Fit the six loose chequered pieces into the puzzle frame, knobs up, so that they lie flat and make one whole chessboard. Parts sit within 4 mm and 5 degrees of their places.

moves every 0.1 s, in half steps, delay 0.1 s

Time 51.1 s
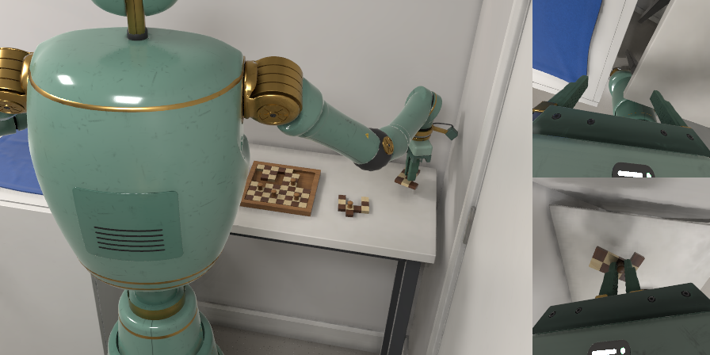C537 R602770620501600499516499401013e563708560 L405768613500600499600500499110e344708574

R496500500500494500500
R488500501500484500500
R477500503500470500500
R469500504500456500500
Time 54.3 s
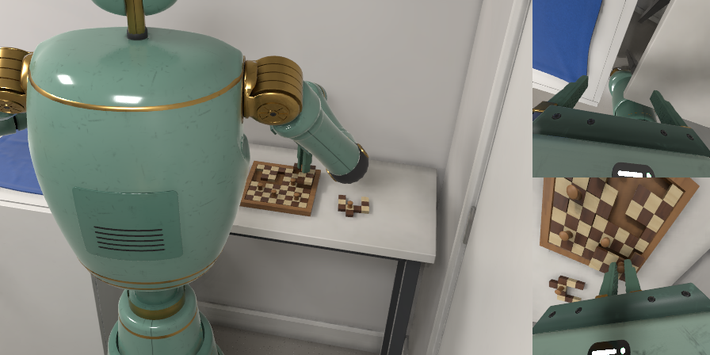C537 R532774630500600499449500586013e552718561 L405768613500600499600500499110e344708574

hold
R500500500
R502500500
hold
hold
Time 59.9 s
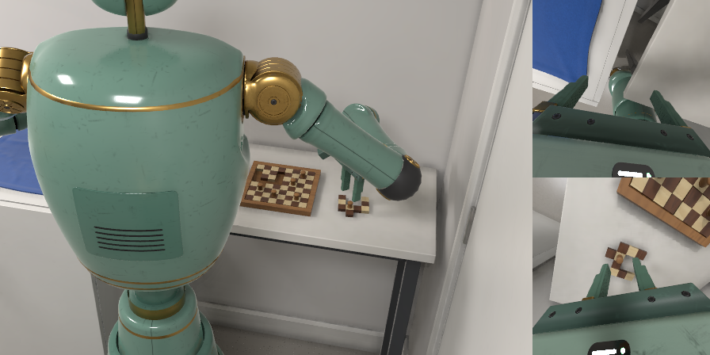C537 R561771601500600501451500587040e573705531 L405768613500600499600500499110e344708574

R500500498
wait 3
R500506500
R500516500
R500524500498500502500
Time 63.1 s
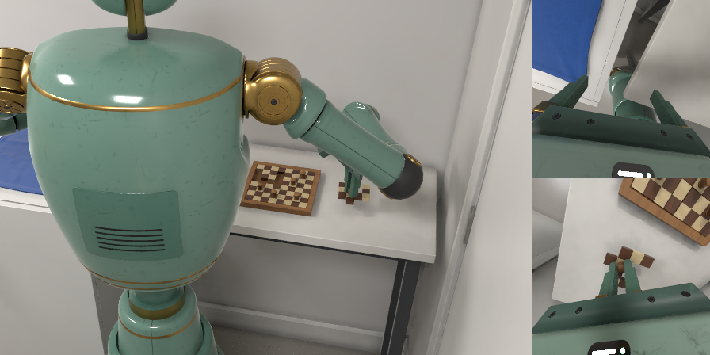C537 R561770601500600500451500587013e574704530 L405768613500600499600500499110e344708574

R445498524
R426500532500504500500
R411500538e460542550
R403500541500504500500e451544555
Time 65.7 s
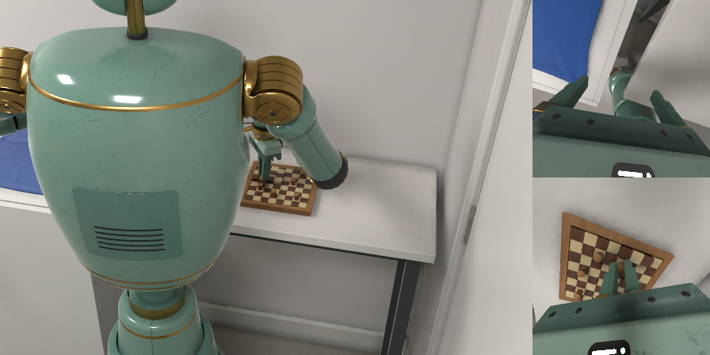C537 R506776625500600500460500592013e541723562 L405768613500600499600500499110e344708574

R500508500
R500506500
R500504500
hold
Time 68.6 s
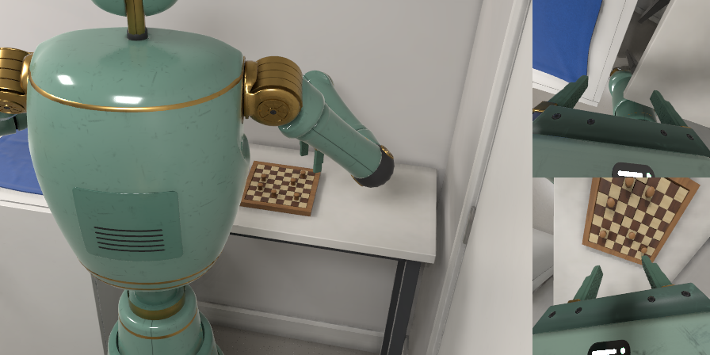C537 R536759617500600500460500592070e563712551 L405768613500600499600500499110e344708574

R500498500
hold
hold
hold
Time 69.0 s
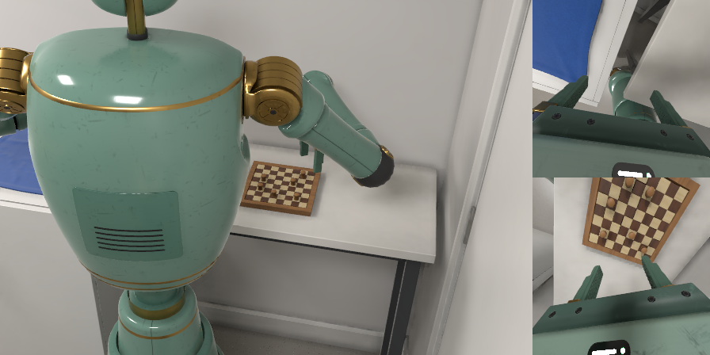C537 R536759617500600500460500592070e563712551 L405768613500600499600500499110e344708574

done
